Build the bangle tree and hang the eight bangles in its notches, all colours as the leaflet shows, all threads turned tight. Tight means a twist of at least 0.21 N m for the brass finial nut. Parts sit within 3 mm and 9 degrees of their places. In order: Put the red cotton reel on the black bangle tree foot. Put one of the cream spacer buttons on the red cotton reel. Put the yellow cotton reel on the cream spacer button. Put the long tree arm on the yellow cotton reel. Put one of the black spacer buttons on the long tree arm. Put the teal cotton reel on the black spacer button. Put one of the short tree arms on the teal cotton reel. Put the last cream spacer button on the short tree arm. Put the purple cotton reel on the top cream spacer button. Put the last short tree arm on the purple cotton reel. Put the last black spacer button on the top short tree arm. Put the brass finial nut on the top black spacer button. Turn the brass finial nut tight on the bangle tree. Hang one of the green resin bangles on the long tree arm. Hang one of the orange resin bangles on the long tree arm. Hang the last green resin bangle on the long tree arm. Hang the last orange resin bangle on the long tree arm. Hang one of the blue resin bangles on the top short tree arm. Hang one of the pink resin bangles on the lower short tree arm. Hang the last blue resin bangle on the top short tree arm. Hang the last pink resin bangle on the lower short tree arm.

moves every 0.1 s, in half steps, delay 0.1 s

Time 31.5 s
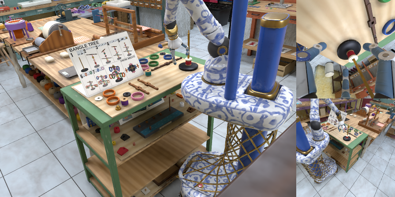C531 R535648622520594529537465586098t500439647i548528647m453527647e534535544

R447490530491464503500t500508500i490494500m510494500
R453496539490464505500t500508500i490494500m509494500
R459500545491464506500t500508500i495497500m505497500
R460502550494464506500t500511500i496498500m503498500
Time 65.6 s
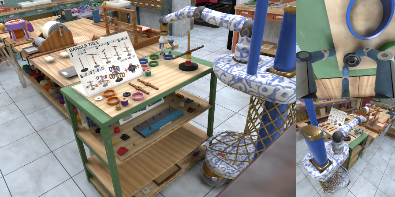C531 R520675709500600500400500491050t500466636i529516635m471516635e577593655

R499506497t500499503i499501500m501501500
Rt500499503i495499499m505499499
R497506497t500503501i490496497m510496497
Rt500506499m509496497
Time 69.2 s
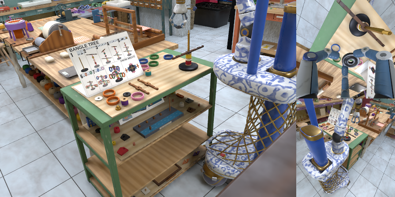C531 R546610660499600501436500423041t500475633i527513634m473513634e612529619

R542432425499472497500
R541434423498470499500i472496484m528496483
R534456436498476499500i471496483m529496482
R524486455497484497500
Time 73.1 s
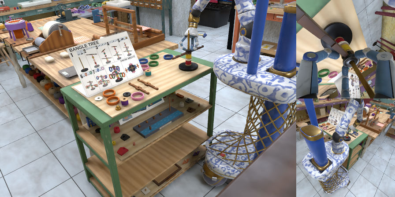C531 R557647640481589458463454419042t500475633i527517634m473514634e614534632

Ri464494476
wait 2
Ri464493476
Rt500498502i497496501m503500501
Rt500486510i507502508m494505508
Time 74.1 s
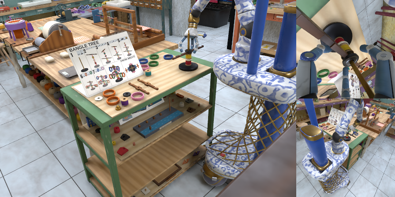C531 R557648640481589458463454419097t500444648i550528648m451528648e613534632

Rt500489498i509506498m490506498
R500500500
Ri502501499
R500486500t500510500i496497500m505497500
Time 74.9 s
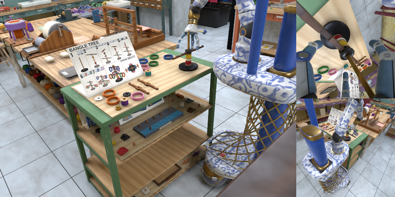C531 R556640640481589459462455419125t500430647i562535647m438536647e616531627

R501406534503522499500t500505500i490494500m510494500
R502420543501526498500t500505500i490494500m510494500
R503440535501522498500t500506500i490495500m510495500
R501462522501514498500t500507500i490494500m510494500
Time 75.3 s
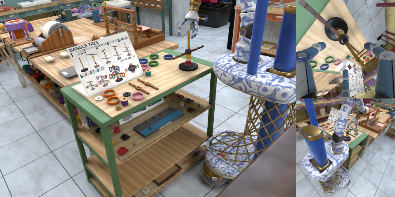C531 R557620646476590464451457425103t500438647i550529647m449529647e622526617

R501484511t500508500i490494500m510494500
Rt500508500i490494500m510494500
Rt500508500i491495500m510494500
Rt500508500i495498500m505498500
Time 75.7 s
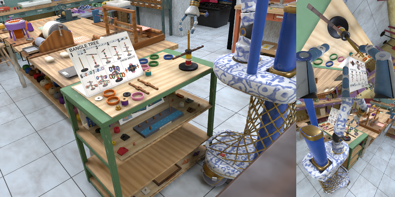C531 R557615648475591466446458428079t500447647i539522647m461522647e623526615

Rt500511500i496498500m504498500
Rt500504500i499499500
Rt500503499i493496498m507496498
Rt500503500i499499500m501499500
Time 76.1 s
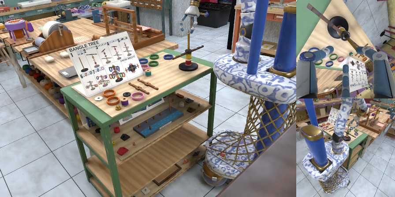C531 R557615648475591466446457428063t500458647i533519647m467519647e623526615

Rt500505500
B500501500
Rt500503500i496498499m504498499 B500502500
Ri501501500m499500500
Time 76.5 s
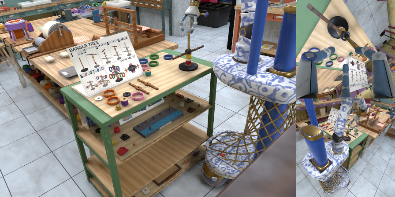C531 R557615648475590466446457428058t500462646i531518647m469518647e623526615

Ri501501500m499501500 B500502500
B500503500
B500503500
B500503500
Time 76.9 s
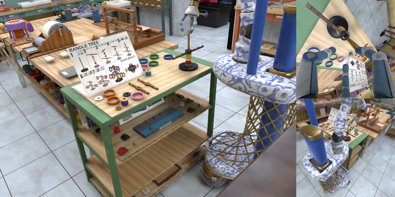C531 R556615648475590466446457428057t500463646i531518646m469518647e622526615

B500503500
B500504500
B500504500
B500504500
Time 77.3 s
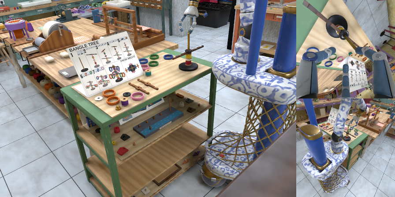C531 R555615647475590466446457428057t500463646i532518646m469518647e621526614

R500498500 B500505500
B500505500
R499500497500502500500 B500505500
B500505500
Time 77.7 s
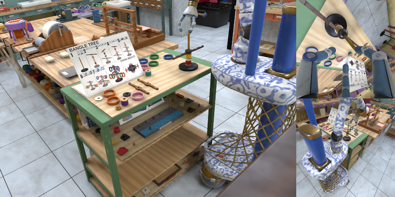C531 R554615646475591466446458428057t500463646i533516646m469518647e619526612

Ri499505501 B500505501
B500506501
R496500499 B500506500
Ri495505500 B500506500
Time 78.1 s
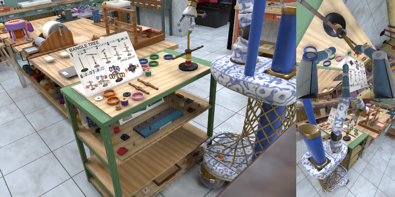C531 R552615644475590466446457428059t500463646i536516647m469518647e618525611

R499500502i496502499 B500505500
Ri499499499 B499505500
B499505500
Ri501498500 B500505500
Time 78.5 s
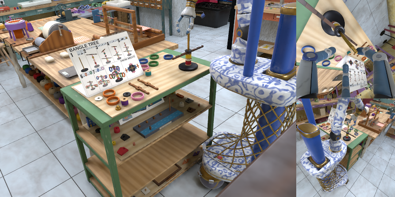C531 R550615642475590466445457428058t500463646i531520647m469518647e616526609

B500505500
B500505500
B500505500
B500505500
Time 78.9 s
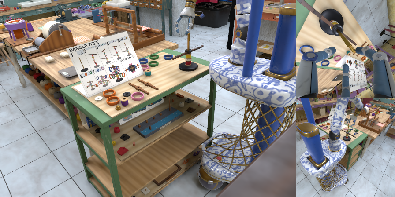C531 R548615641475590466445457428058t500463646i532519646m469518647e614526607

B500505500
B500505500
B500504500
B500503500
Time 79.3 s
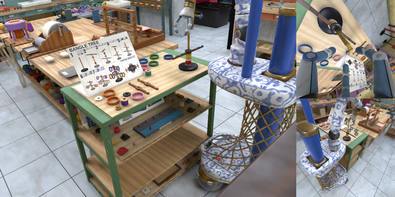C531 R547615639475590466445457428058t500463646i532519646m469518647e613526606

B500503500
B500503500
B500503500
B500503500
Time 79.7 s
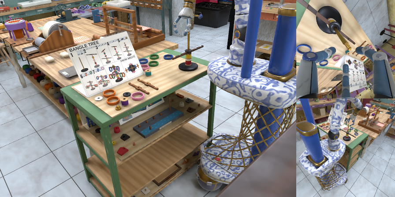C531 R546615638475590466445457428058t500463646i532519646m469518647e612526605

hold
B500502500
hold
hold
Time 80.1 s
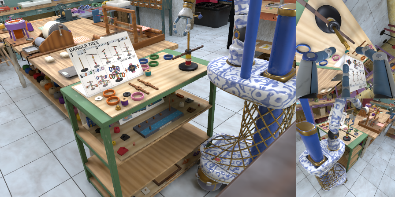C531 R545615638475590466445457428058t500463646i532519646m469518647e611526605

hold
B500502500
B500507500
B500513500
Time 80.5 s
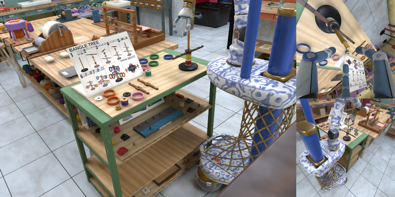C531 R545615638475590466445457428058t500463646i532519646m469518647e611526604

B500520500
B499528500
B499534500
B500539500
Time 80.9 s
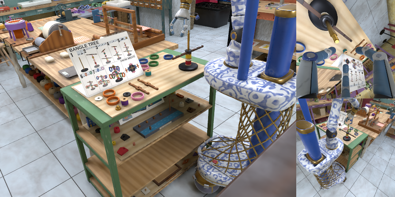C531 R539615632474590466445457428058t500463646i532519646m469518647e604526599

B500544500
B499548501
B499550501
B499550500
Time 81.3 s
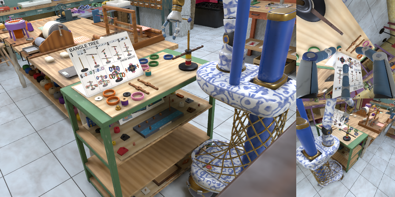C531 R524615620475590466445457428058t500463646i532519646m469518647e590526586

B499551500
B499550500
B500547501
B500544501
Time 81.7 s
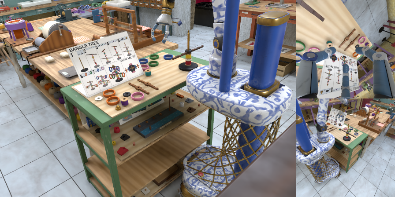C531 R508615605475591466445457428058t500463646i532519646m469518647e574526572

B499540500
B499534500
B500528500
B500520500
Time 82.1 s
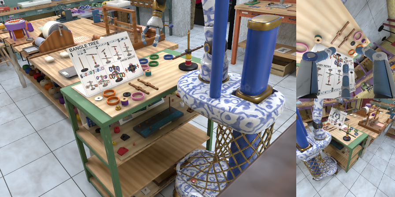C531 R495615593475591466445458428058t500463646i532519646m469518647e561526560

B500513500
hold
hold
hold
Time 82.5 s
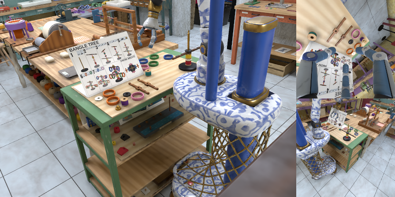C531 R490615589475591466445458428058t500463646i532519646m469518647e557526556

hold
hold
hold
R502516520500510500500
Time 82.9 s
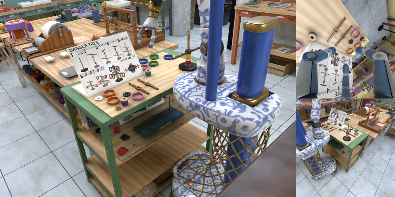C531 R490615589475590466445457428058t500463646i532519646m469518647e557526556

R502534543501520498500
R503546565503528499500
R503552577502532501500
R503554584502536501500
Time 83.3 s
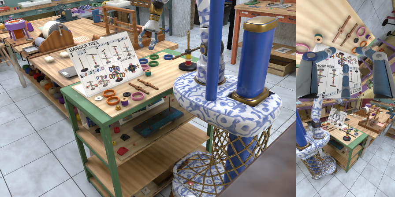C531 R491622597471591470436458435058t500463646i532519646m469519647e555527561

R504558582502536501500
R505572561501536503500
R503586535501538503500
R503596516501538504500
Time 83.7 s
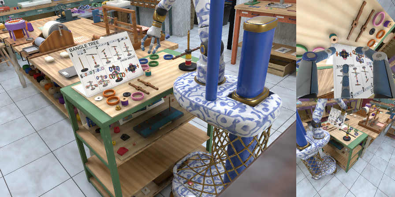C531 R491635614464590478422457454058t500463646i532519646m468519647e553532573

R503596503499536504500
R504578499499526502500
R503556499501516503500
R501528498
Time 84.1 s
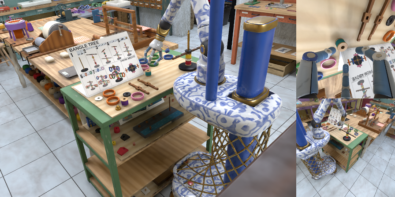C531 R492654616457589486414455474058t500463646i532519646m468519647e551538582

R501508498
hold
hold
R499516502
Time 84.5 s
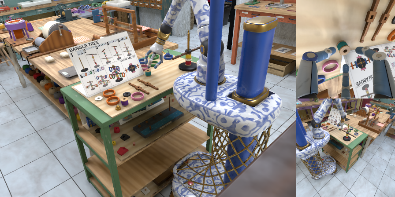C531 R492658616456589488414455476058t500463646i532519646m468519647e552539584

R499532502
R499538502
R500536500
R500528500
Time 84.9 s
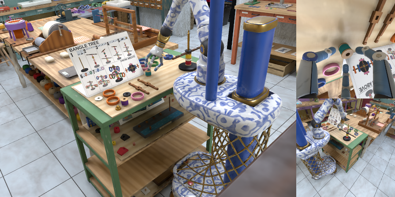C531 R492664616456589488414455476058t500463646i532519646m468519647e551543588

R500518500
R500508500
hold
hold
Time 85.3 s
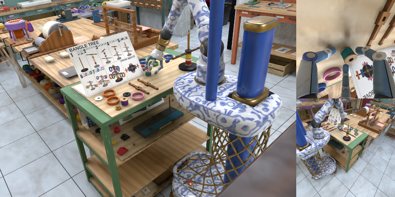C531 R491668616456589488414454476058t500463646i532519646m468519647e551545591

Ri496498500m504498500
Ri497498501m503498501
Ri497498501m503498501
Ri496498500m504497500
Ri495497500m505497500
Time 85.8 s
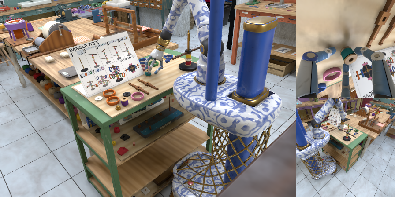C531 R491668616456589488414455476054t500463646i529517647m471517647e551545591

Rm505497499
Ri495497499m505497499
Ri495497499m505497499
Ri494498499
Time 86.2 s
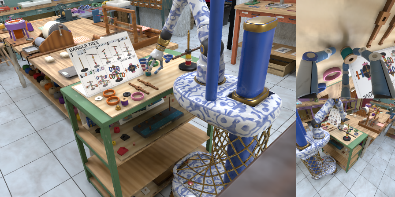C531 R491668616456589488414455476047t500463646i526514647m475514647e551545591

Rm506498499
Ri493499499m506499499
Ri492499498m507500499
R500496500i491499498m508500498
R502476501
R506450502
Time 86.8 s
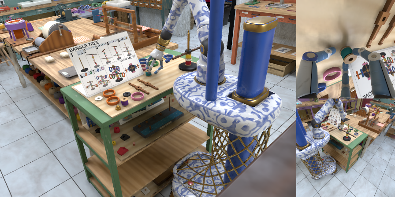C531 R491668616456589488414455476046t500463646i525514648m476514648e551545591

R521426507
R538412513
R549412517
R555412519
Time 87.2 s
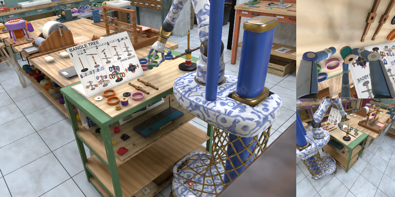C531 R496653618456589489414455476046t500463646i524513648m476514648e555537581

R559416520
R562418523
R564420524
R566420525
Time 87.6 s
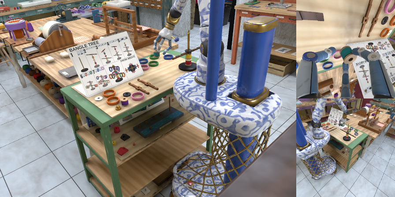C531 R508635622456589489414455477046t500463646i524513648m476514648e561530570

R568422523
R568424523
R569426526
R571426526
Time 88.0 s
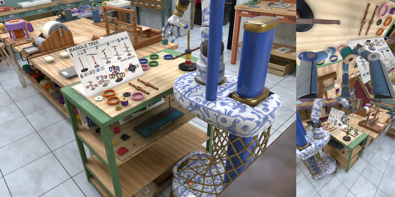C531 R523618626456589489414455477046t500463646i524513648m476514648e566526562

R574428525
R574430525
R575432528
R579436529
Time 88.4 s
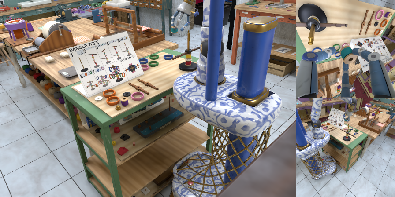C531 R538602632456589489414455477046t500463646i524513648m476514648e569526560

R583446528
R581462528
R557496519
R528526512
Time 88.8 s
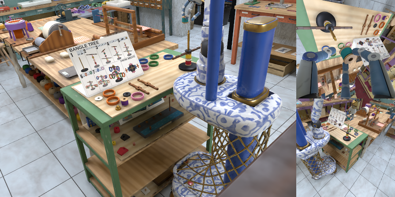C531 R556591637456589488414455477046t500463646i524513648m476514648e573527565

R509524503
hold
hold
hold
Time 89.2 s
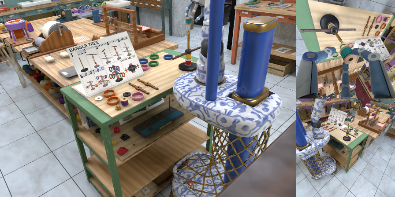C531 R559594638456589488414455477046t500463646i524513648m476514648e574528567

R499522496
R499542489
R501544492
R501540498
